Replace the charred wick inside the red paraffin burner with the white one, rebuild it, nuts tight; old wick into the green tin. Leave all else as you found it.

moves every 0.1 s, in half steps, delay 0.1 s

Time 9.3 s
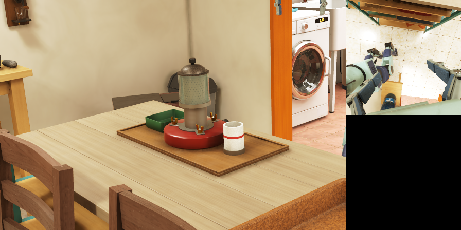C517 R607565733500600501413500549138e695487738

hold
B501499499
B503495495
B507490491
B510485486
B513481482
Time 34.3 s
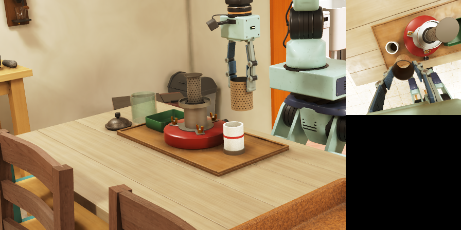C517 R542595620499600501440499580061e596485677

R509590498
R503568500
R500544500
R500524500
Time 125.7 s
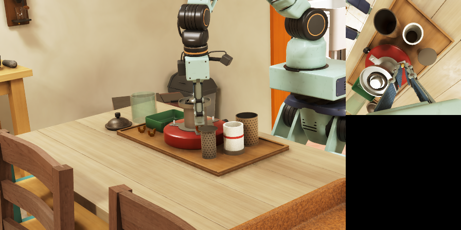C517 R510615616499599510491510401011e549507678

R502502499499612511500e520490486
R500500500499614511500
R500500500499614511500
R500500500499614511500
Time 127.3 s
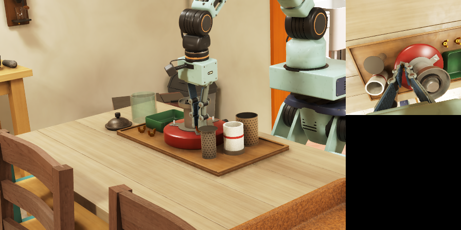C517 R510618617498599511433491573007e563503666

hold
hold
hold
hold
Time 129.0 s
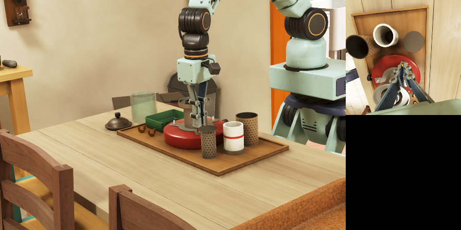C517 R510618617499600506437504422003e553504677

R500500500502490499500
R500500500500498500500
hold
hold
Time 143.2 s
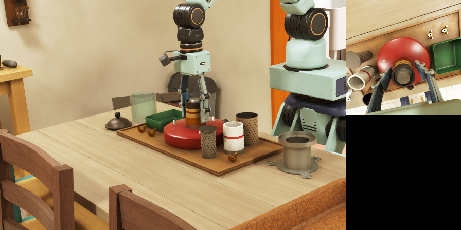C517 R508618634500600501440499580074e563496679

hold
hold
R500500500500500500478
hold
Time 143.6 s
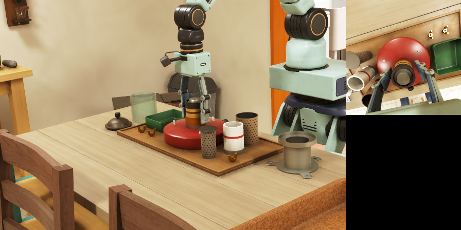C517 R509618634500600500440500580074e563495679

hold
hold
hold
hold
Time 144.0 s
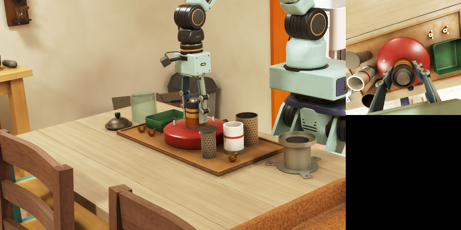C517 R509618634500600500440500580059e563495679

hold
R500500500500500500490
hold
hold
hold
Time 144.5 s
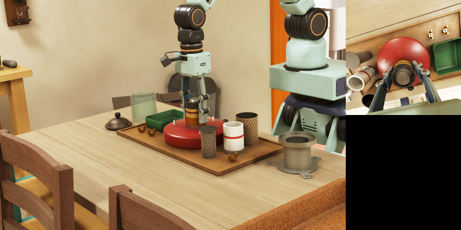C517 R509618634500600500440500580059e563495679

hold
R500486500
R500470500
R500450500
R500436500
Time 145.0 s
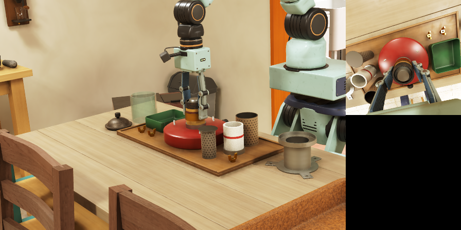C517 R509613634499600500440500580059e565494680

R500426500
R503424497
R514436485503498500500
R528452468504498502500
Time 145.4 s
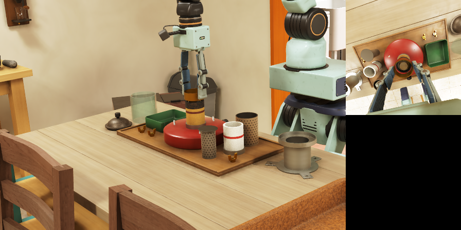C517 R509598634499600500440500580059e570490684

R545484445505500503500
R558510429505500503500
R566532423505500503500
R564542424504500505500
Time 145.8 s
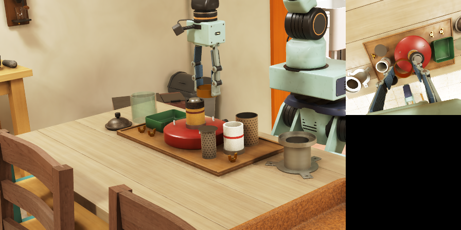C517 R519596621497600504440495580059e574490680

R559550431504500505500e501522452
R555552438504500505500e498524452
R538544455
R525532471501500502500
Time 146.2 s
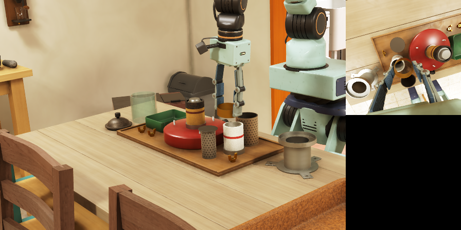C517 R531606606494599508440489579059e575495669

R510516487
hold
hold
hold
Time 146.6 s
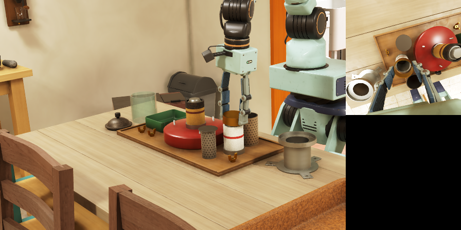C517 R533610604493599509440489579059e575497665

R500500500
R497504500
R496508498
R496508498
R498506501
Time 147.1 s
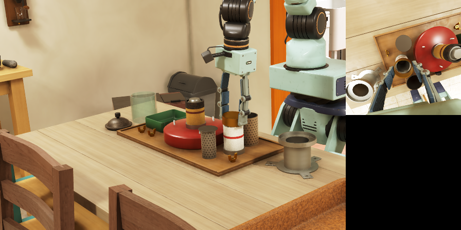C517 R533611603493599509440489579059e574497665

R500504503
R498506504
hold
R498504501
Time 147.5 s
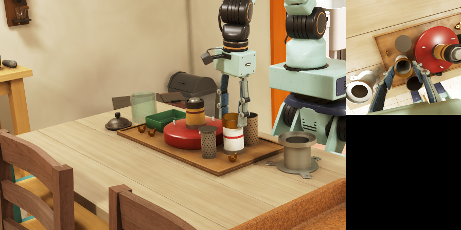C517 R532612604493599509440489579059e574498664

R500504500496500498500
R499504498493500495500
R498504501491500492500
R500508503488500489500
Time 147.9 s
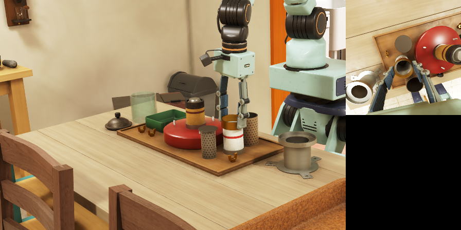C517 R532613604495600506440492579059e573497665

R498510501
R499510498496500498500
R502506499
hold
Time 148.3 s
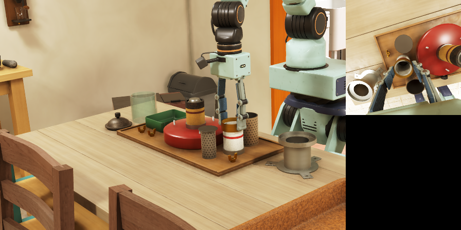C517 R532615604499600500440500580059e570497668

hold
hold
R498524501
R498548501
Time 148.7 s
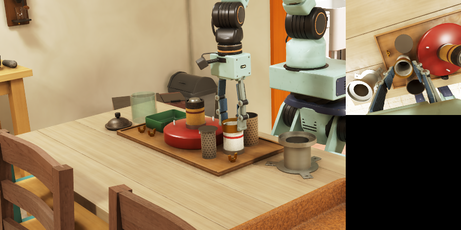C517 R532615604499600500440500580059e570497668

R500564500
R501572502
R500552503
R500538503
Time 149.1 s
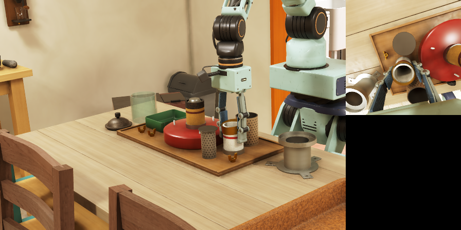C517 R532625604499600499440500580058e568500664

hold
R500508500500500500516
hold
hold
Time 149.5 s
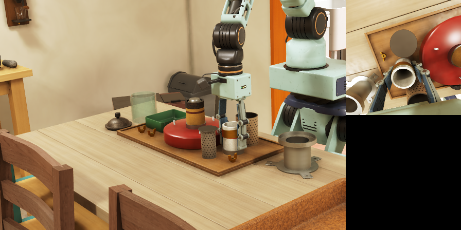C517 R532628604499600500440500580062e567502663

hold
hold
hold
R500480500
R500458500
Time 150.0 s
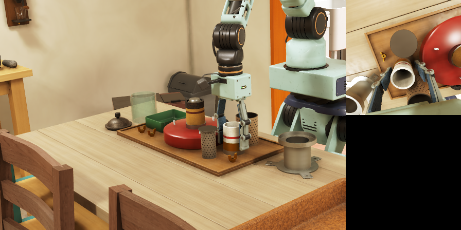C517 R532628604499600500440500580074e567502663

R500430500
R498414504
R489412515
R475422529
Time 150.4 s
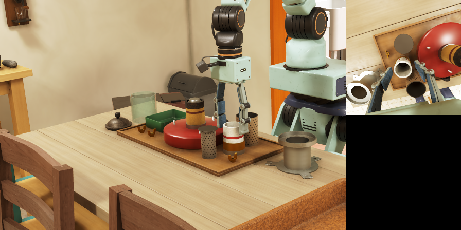C517 R532615604499600500440500580074e571497668

R459440548
R447454564
R440468572
R442476573
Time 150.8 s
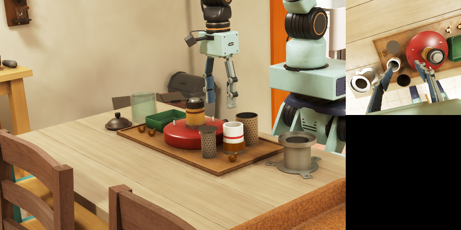C517 R524600614499600499440500580074e573491677

R442486571
R445494565
R458504549
R475510532
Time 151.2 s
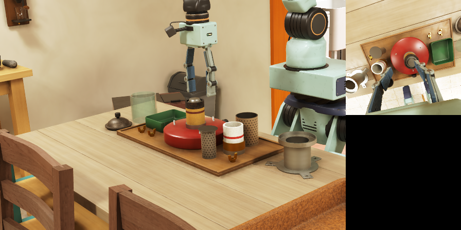C517 R512597630500600499440500580074e571489684

R489508515
hold
hold
hold
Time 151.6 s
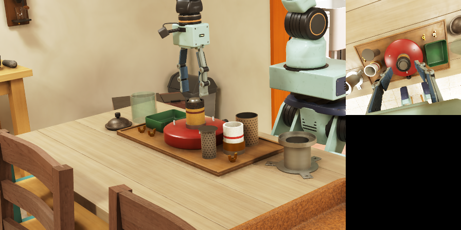C517 R509598634500600500440500580074e570490685

R500522500
R500542500
R500552500
R498544501
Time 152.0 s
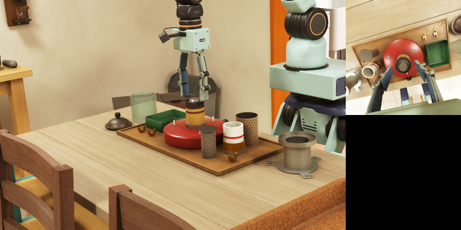C517 R509603635500600500440500580074e568491684

R498530501
R500514500
hold
hold
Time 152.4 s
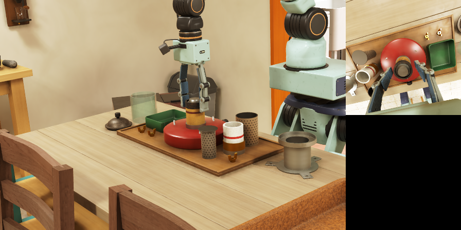C517 R508610635500600500440500580074e566493683

hold
R500500500500500500475
hold
hold
hold
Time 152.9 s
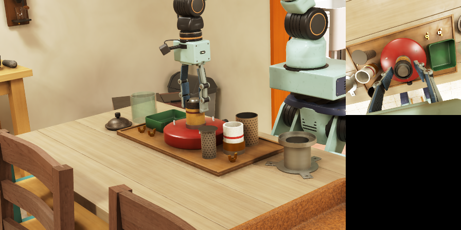C517 R509610635499600500440500580064e566493683

hold
hold
R500500500500500500494
hold
hold
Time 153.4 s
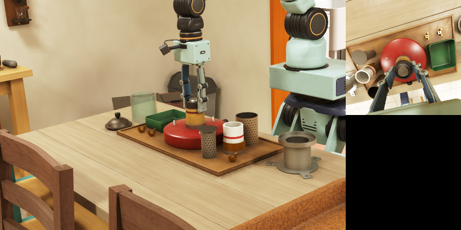C517 R509610635499600500440500580053e566493683

hold
hold
R500484500
R500464500
R500440500
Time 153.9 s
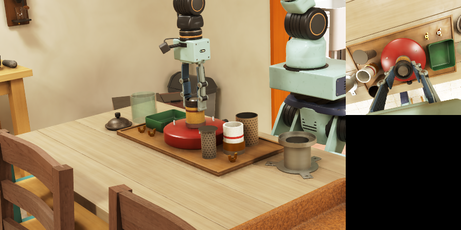C517 R509607635499600500440500580053e566492683

R500424500
R500416500
R498416501502500499500
R492434512
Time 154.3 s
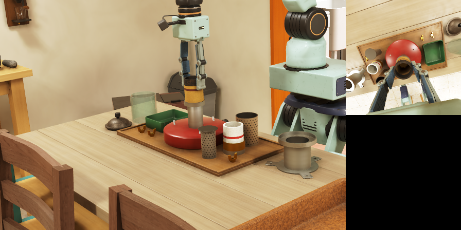C517 R508591635499600500440500580053e571489687

R482456528
R468486551
R458514570
R453536577
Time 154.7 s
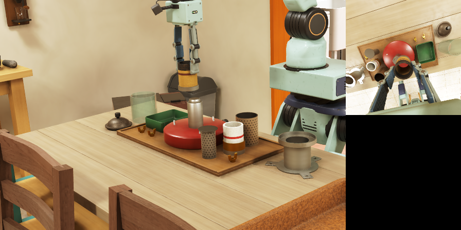C517 R504583643500600500440500580053e573487690

R453546574
R456552572500500503500
R458556568
R464562562
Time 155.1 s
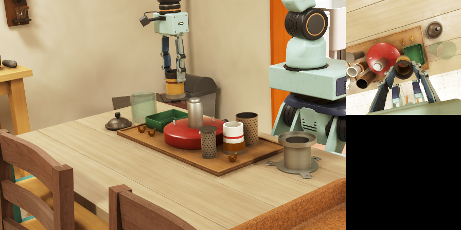C517 R494594659499600500440500580053e568488694

R468562551
R477550535
R488536520
R497520508
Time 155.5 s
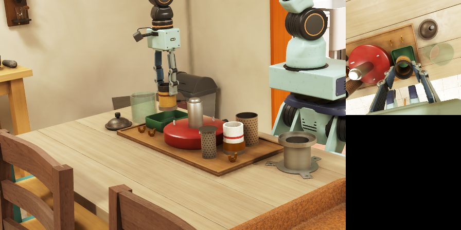C517 R489606669499600500440500580053e561492695

hold
hold
hold
R502520499
R502540499
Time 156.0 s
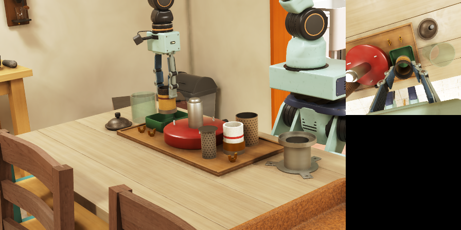C517 R488607670499600500440499580053e560492695

R501548502
R501542502
R501530502
R500516500
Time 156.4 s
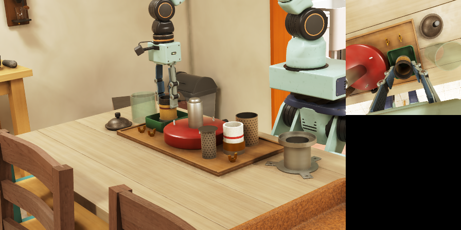C517 R489616670499600500440499580053e557495694

R500506500
R500502500500502500519
R500502500
R500502500500500500500
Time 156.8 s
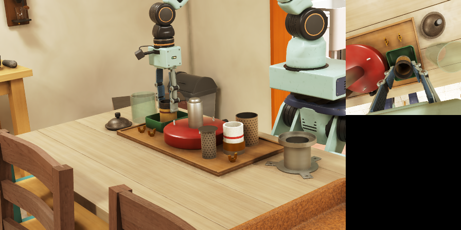C517 R489619670499600500440499580055e556496694

hold
hold
hold
R500470500
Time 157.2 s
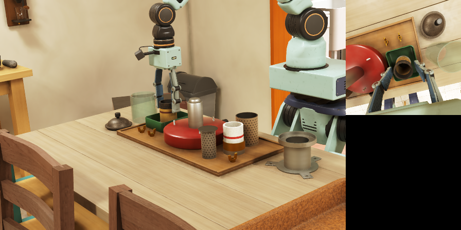C517 R489619670499600500440499580072e556496694

R503440497
R513422484
R523422465
R537436445
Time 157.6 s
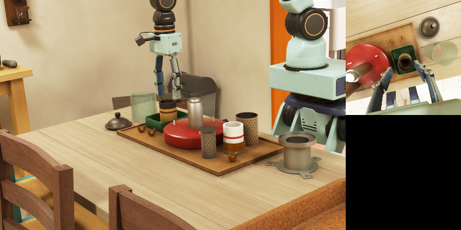C517 R490606668499600500440499580072e561492695

R549452432
R556464421
R556474418
R558484417
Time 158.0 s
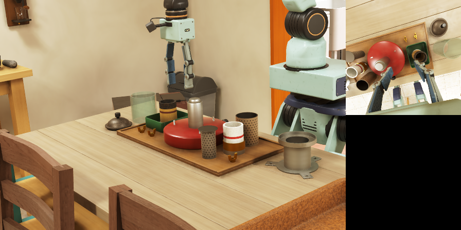C517 R501596652499600500440499580072e570488692

R558490417
R559496418
R560502417
R558508417500500497500
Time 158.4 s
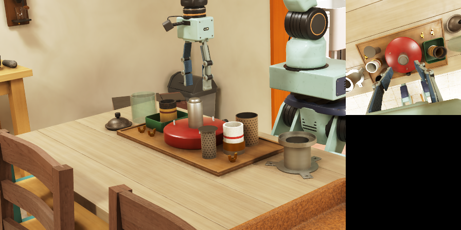C517 R513594633498600500440499580072e574487687

R558512417
R556522418
R556530421
R550544429e490524461
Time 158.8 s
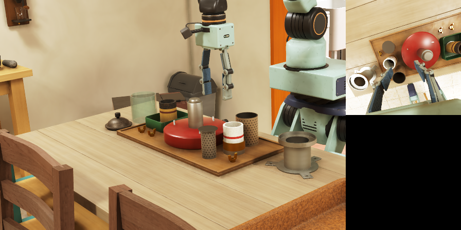C517 R525598615499600501440499580072e575490679

R538554443
R524550466
R511540485
R502522496
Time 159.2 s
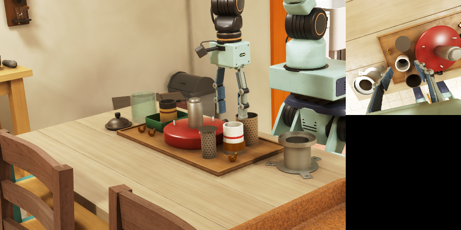C517 R532608604499600501440499580072e572495670

R500506500
hold
hold
R499518498
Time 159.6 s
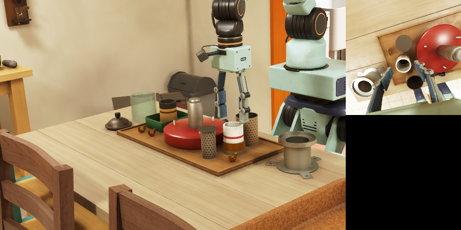C517 R532610604499600500440499580072e572496669

R500536500
R500544500
R500538500
R501526502
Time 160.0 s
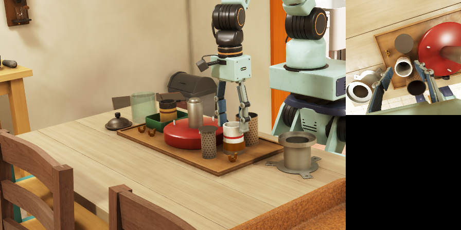C517 R532617604500600500440499580072e570498667

R500514500
hold
hold
R500498500500500500477
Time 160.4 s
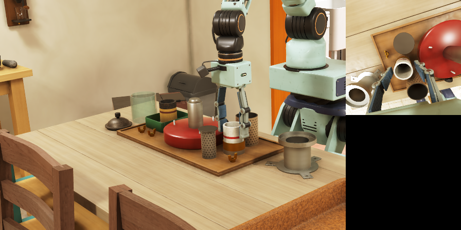C517 R532620604500600500440499580072e569499666

hold
R500500500
hold
hold
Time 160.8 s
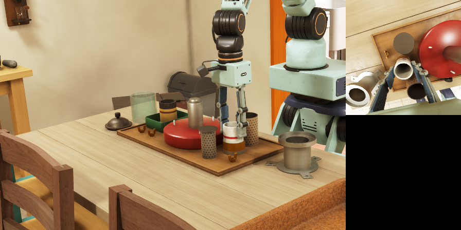C517 R532620604499600500440499580053e569499666

hold
R500500500500500500494
hold
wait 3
R500492500
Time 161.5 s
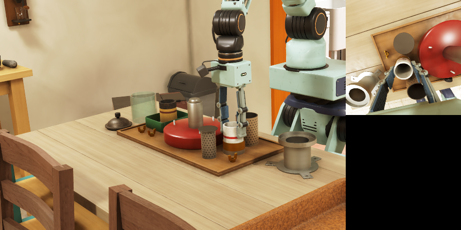C517 R532620604499600500440499580053e569499666

R500478500
R497448503
R492422509
R484410521
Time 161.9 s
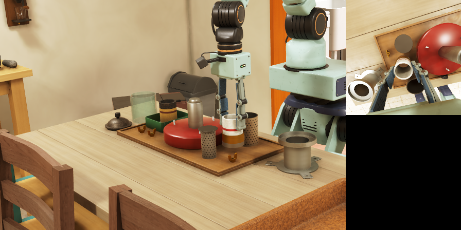C517 R532612604499600500440499580053e571497668

R475408532
R462412545
R453422556
R445438565
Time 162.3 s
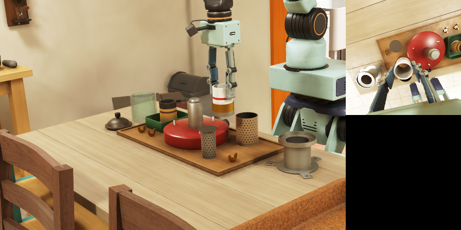C517 R526592613500600500440500580053e575491677

R440452572
R439470573
R441488569
R455508552501498502500
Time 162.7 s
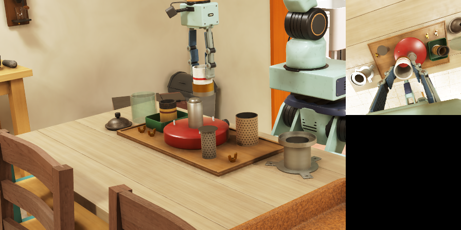C517 R513583628500600500440500580053e575488685

R475520529
R492516512501500502500
R498506504
hold
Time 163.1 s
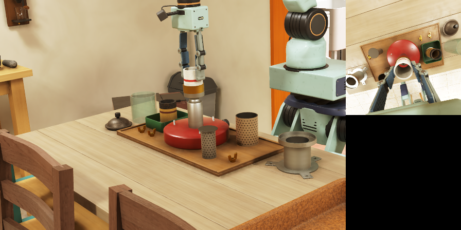C517 R508586635500600501440499580053e573488687

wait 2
R500504500
R500508500
R500510500
R500510500
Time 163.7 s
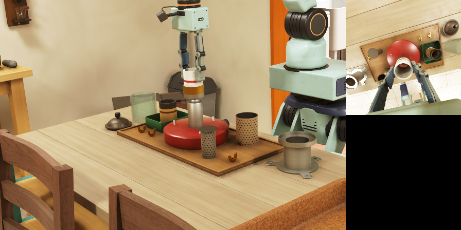C517 R508587635499600501440499580053e573488687

R500512500
R500512500
R502510499
R502508499
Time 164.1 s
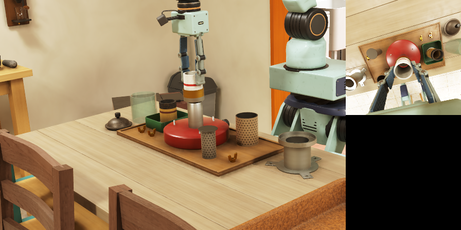C517 R508590635499600501440499580053e572488687

R500510500
R500510500
R501506502
hold
